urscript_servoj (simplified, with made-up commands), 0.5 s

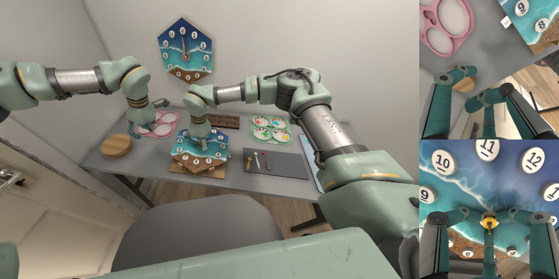R joints 94 15 -105 91 -114 91 -23, 503 -31 57, 0 0 -100, -32 -95 0, 28, tips 0 -22 132, 19 11 132, -19 10 132. L joints 105 31 -105 102 -122 106 -85, 520 177 151, 10 16 -98, -49 -85 -19, 46, tips 0 -29 102, 28 -16 147, -28 -16 147. Torso joints 374. Base. Camera 104 -11 555, 64 -10 -76, -15 -99 0
right: servoj([1.6326, 0.2637, -1.8337, 1.5921, -1.9862, 1.5809, -0.4019])
right: rq_move(205)
right: set_thumb([0.000, -0.022, 0.132])
right: set_index([0.019, 0.011, 0.132])
right: set_middle([-0.019, 0.010, 0.132])
left: servoj([1.8288, 0.5458, -1.8267, 1.7732, -2.1240, 1.8504, -1.4833])
left: rq_move(173)
left: set_thumb([0.000, -0.029, 0.102])
left: set_index([0.028, -0.016, 0.147])
left: set_middle([-0.028, -0.016, 0.147])
set_torso([0.374])
set_base([0.000, 0.000, 0.0000])

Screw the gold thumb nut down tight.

right: servoj([1.7088, 0.2395, -1.9510, 1.5867, -1.8539, 1.4498, -1.6797])
right: set_middle([-0.019, 0.011, 0.133])
left: set_thumb([0.000, -0.028, 0.102])
left: set_index([0.027, -0.016, 0.147])
left: set_middle([-0.028, -0.017, 0.147])
set_base([0.000, 0.000, -0.0001])
